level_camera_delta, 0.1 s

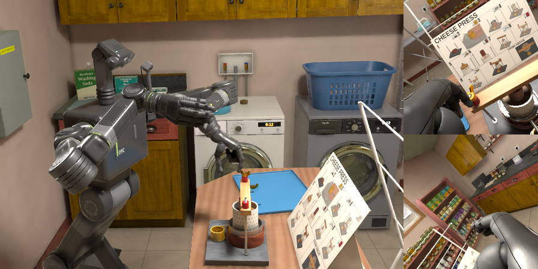R 1 350 1277, 97 16 16, 17 -4 -98, 96, tips 15 -12 123, 21 106 124, 4 106 125, -13 107 122, -28 104 102. L 77 637 1488, -1 99 -15, -100 0 6, 31, tips 15 -14 124, 16 -77 125, 6 -43 74, -10 -40 66, -22 -39 59. Base. Camera 874, -1 32 95, 100 3 0

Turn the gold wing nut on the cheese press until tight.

R500500500500500500500 L507501507499494501501t500499500i500499500m500500500r500500500l500500500 B500500500
